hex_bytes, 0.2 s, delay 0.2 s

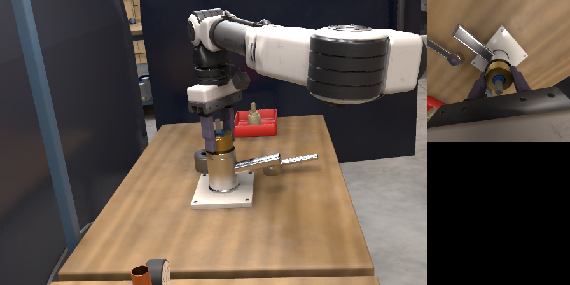R -19 317 923, 0 100 0, -64 0 -77, 50. Base. Camera 431, -3 33 94, 99 10 0

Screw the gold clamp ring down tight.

7FD7F98037FB7FED3FACA800800800
